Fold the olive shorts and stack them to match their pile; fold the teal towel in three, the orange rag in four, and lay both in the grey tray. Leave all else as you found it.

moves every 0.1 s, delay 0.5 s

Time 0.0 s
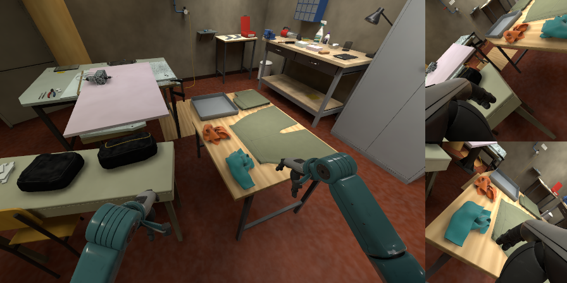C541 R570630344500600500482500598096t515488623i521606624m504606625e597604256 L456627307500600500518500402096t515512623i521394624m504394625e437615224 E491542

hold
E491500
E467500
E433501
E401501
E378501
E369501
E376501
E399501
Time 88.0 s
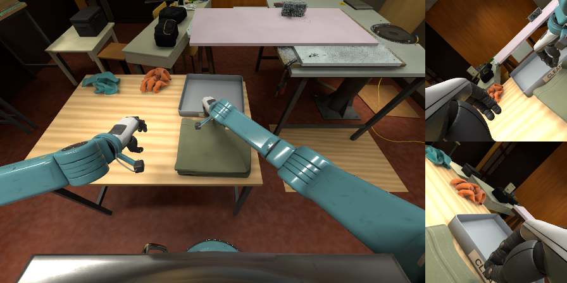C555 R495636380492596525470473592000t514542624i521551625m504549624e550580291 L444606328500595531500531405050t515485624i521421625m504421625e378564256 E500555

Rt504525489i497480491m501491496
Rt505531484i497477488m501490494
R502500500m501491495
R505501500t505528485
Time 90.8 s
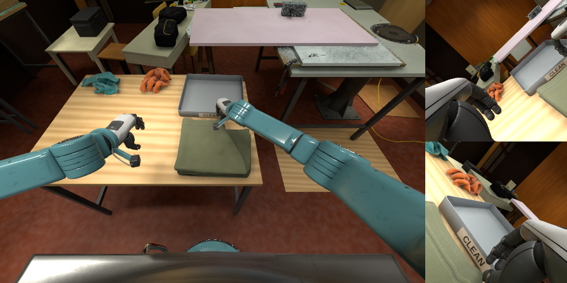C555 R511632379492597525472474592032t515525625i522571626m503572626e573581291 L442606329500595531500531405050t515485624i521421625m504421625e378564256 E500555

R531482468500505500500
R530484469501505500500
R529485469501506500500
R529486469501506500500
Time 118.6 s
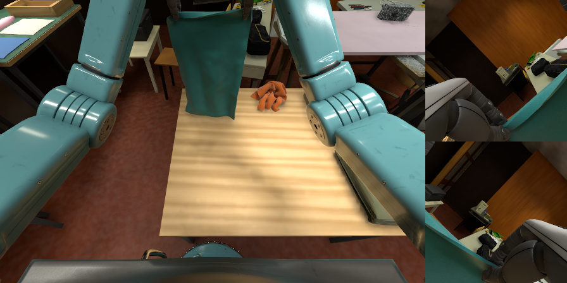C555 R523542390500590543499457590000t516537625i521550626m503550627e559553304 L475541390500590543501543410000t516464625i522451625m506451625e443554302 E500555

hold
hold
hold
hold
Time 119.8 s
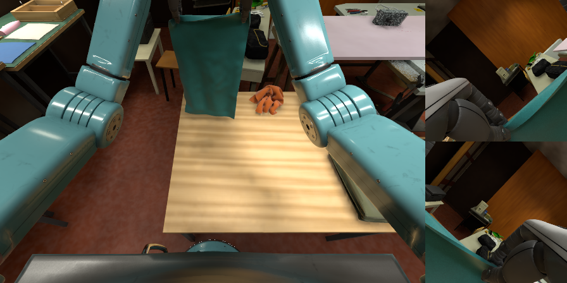C555 R523544393500591542499458591000t516537625i521550626m504550627e557556305 L475544393500591542501542409000t516464625i522451625m506451625e444556303 E500555

R503499494501500500500e508503499 L502499494501500500500e495502499
R506499487e517505499 L505499487e490504499
R509499480502501500500e524508498 L508499480502500500500e487506498
R511500476502501500500e527509496 L509500475502500500500e486507498
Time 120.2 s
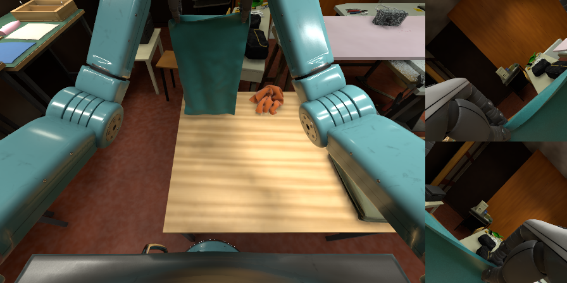C555 R523544393500591542499458591000t516537625i521550626m504549627e557556305 L475544393500591542501542409000t516464625i522451625m506451625e444556303 E500555

R510500474502500500500e528508495 L509500473502500500500e485506498
R509500473502500500500e527507495 L508500473502500500500e485504498
R509500473502500500500e522508494 L507500473502500500500e485502498
R508501473 L507501473e485500499
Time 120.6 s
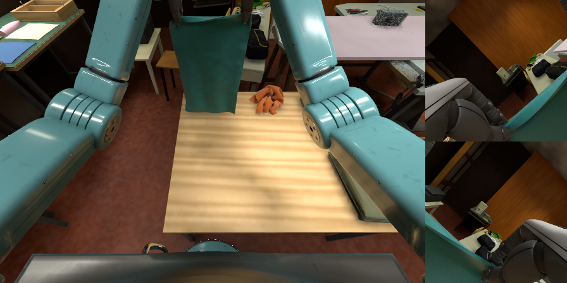C555 R524544390500590543499457590000t516537625i521550626m504549627e563558304 L476544390500590543501543410000t516464625i522451625m506451625e441558302 E500555

R507501473501500500500 L506501472501500501500e485498499
R507501473502500500500 L505501473502500501500e486498499
R506501473502500500500 L505501473502500500500e490500498
R505502473501500500500 L504501473501500500500
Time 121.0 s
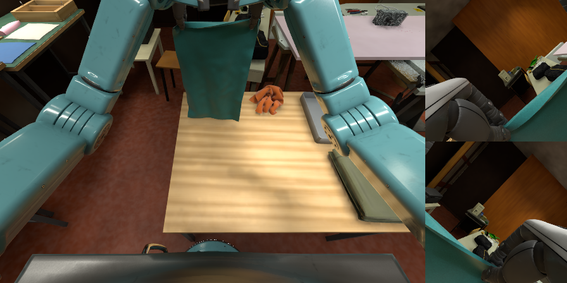C555 R528544379500588547500453588000t516537625i521550626m504549627e574562302 L480544379500589546501546411000t516464625i522451625m506451625e435560301 E500555

R504501473501500500500 L502501472501500500500
R503502472501501500500 L501502471501500500500
R502503469501501500500 L501504468501500500500
R501504466501500500500 L500505466
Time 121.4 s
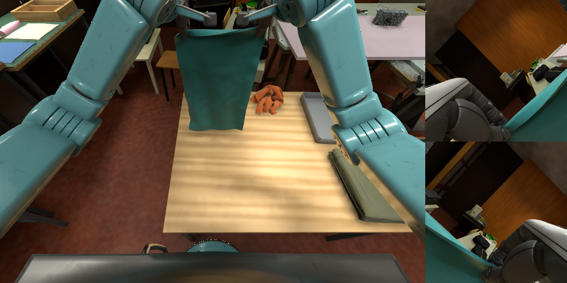C555 R531545368500587549499451587000t517537625i521551626m504549627e578567299 L483545368499587549501549413000t516464625i522451625m506451625e430560300 E500555

R500506466501500500500 L499506466501500501500
R500507468 L499507468
R499509472501500499500 L498509472501500500500
R500510478 L499511478e496507496
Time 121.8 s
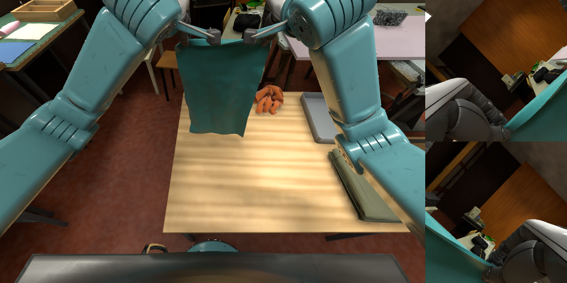C555 R532546357500586551500449586000t517537625i521551626m504549627e581571296 L484546356500586551501551414000t516463625i522451625m506451625e429564299 E500555

R500513487 L499513487
R500516496 L500516496
R500522505500500500500 L499522505500500500500
R501525511 L499525511
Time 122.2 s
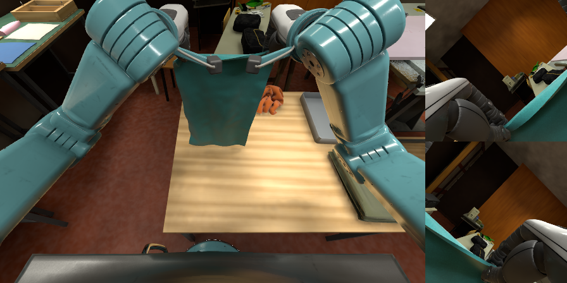C555 R533548343499585553500447585000t517537625i521551626m504549627e582575294 L485548343499585553501553415000t516463625i522451625m506451625e429568297 E500555

R501522515499500500500 L500523515499500500500
R501517518498500500500 L500517519498500500500
R501513523497500500500 L499513523497500500500
R500511526497500500500 L499511526497500500500e496497501
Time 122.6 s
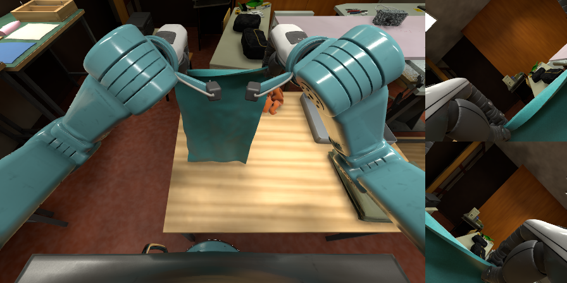C555 R532554339500585553499447585000t517537625i521551626m504549627e584579289 L485554339500585553501553415000t516463625i522451625m506451625e426572294 E500555

R500510527497500501500 L499511527497500500500
R501510527497500501500 L499511527497501500500
R501511526497500500500 L500512526496501500500
R501512525496500500500 L500512525496500500500
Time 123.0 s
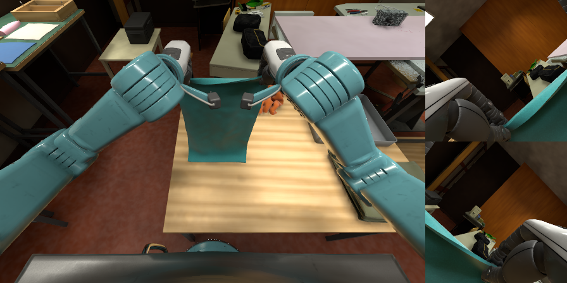C555 R532563346500586552499448586000t517537625i521551626m504549627e586582286 L484563345499586552501552414000t516463625i522451625m506451625e424575292 E500555

R501513525496500500500 L500513524496500500500
R501514525496500500500 L500514524496500500500
R501514524496500500500 L500515524496500500500
R501514523496500500500 L499515524496500500500
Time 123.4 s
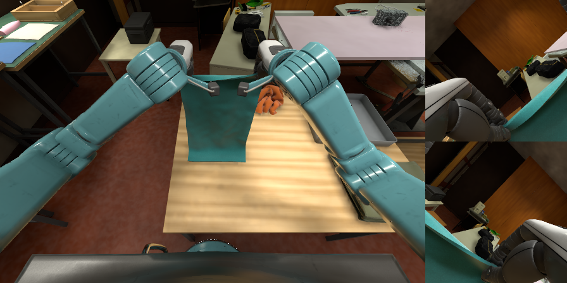C555 R532567357500588547500453588000t517537625i521551626m504549627e584582288 L484567356499588547501547412000t516463625i522451625m506451625e425573292 E500555

R501515522497500500500 L499515523496500500500
R500517522497500500500 L500516521497501500500
R501518521497500500500 L500517521497501500500
R501518520497500500500 L499518520497500500500e505496503
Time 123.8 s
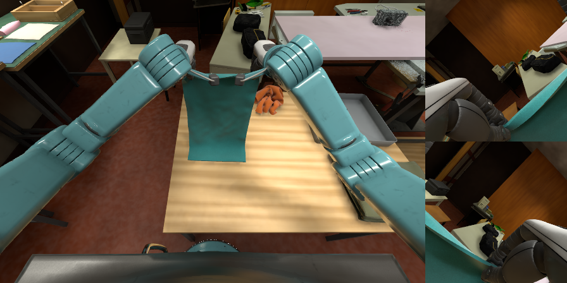C555 R532573367500591541499459591000t517537625i521551626m504549627e582580290 L484573366499591541501541409000t516464625i522451625m506451625e427573294 E500555

R500517518497500500500 L499517518497500499500e505496503
R500515515497500500500 L499515515498500500500e505497502
R501511512 L499513512498500500500
R501508509499500501500 L500509508
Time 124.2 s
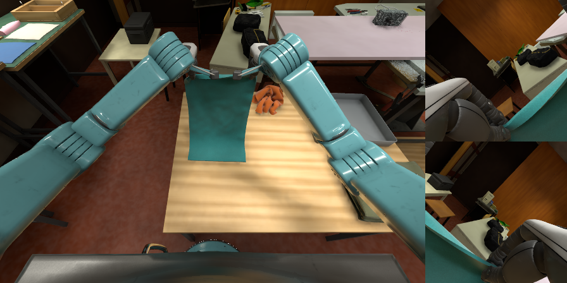C555 R532580376500593536499464593000t517537625i521551626m504549627e579579291 L484580375499593536500536407000t516464625i522451625m506451625e430572295 E500555

R501505505 L500505504
hold
hold
hold
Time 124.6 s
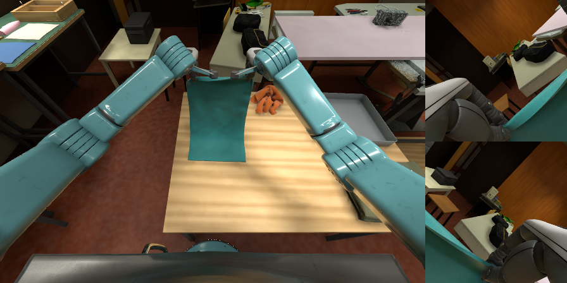C555 R532587383501595532499468595000t517537625i521551626m504549627e576578293 L484587382499595532501532405000t516464625i522451625m506451625e433571296 E500555

hold
hold
hold
hold
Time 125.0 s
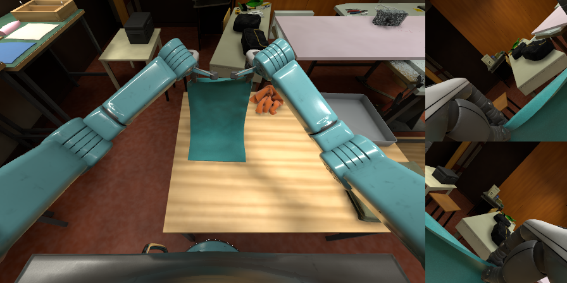C555 R532589384500595532500468595000t517537625i521551626m504549627e576578293 L484589384499595532501532405000t516464625i522451625m506451625e433571296 E500555

hold
hold
hold
hold
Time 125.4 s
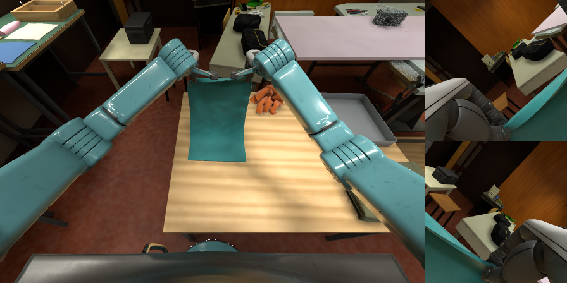C555 R532589384500595532500468595000t517537625i521551626m504549627e576578293 L484589384499595532501532405000t516464625i522451625m506451625e433571296 E500555

hold
hold
hold
hold
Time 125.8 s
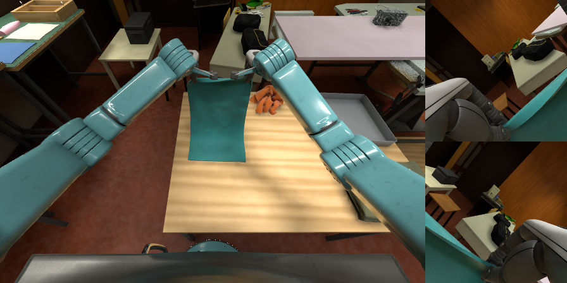C555 R532589384500595532500468595000t517537625i521551626m504549627e576578293 L484589384499595532501532405000t516464625i522451625m506451625e433571296 E500555

hold
hold
hold
hold
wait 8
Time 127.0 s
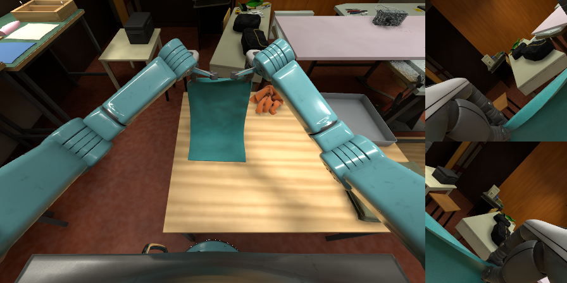C555 R532589384500595532500468595000t517537625i521551626m504549626e576578293 L484589384499595532501532405000t516464625i522451625m506451625e433571296 E500555

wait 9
R500500505 L499500506
R500500511 L499501512
R500499517501500500500 L499501518501500500500
R500499521 L499501522
R500499523502500500500 L499500525501500500500
R500499523 L499500525501500500500
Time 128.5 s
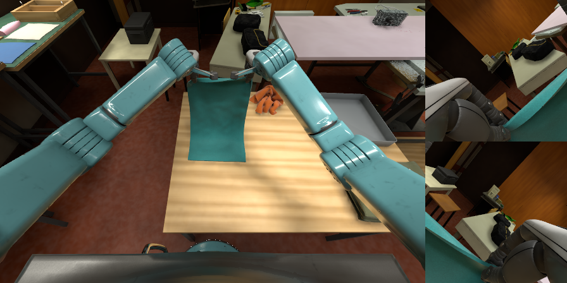C555 R532589386500595532500468595000t517537625i521551626m504548626e575577294 L484589385499595532501532405000t516464625i522451625m506451625e434570296 E500555

R500499521502500500500 L499500522502500500500
R501499518 L499500519
R500499514 L499500515
R501499511 L500499512501500500500
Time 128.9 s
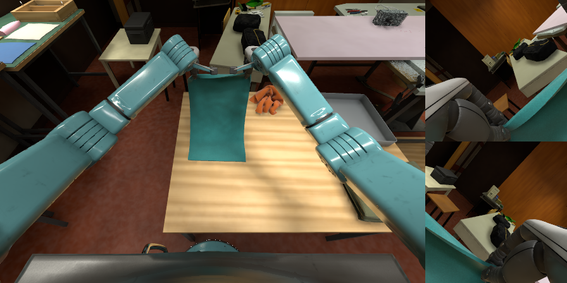C555 R532589393500595533500467595000t517537625i521551626m504548626e571573297 L484590393499595532501532405000t516464625i522451625m506451625e439566299 E500555

L499500506
R500499502501500499500
hold
L499500501
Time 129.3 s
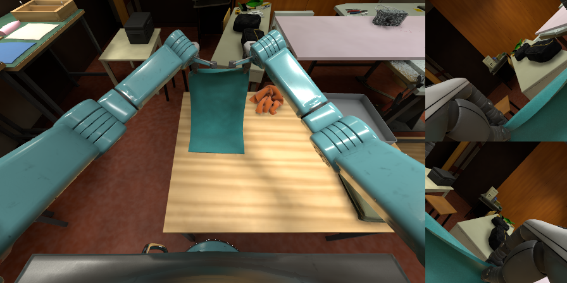C555 R531589401500594534500466594000t517537625i521551626m504548626e567569300 L483590402499594534501534406000t516463625i522451625m506451625e444561301 E500555

hold
hold
hold
hold
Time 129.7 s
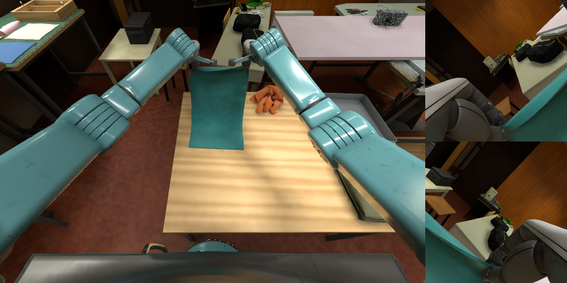C555 R531589402500594535499465594000t517537625i521551626m504548626e566568300 L483590403499594534501534406000t516463625i522451625m506451625e446560301 E500555

hold
R501500500
hold
hold
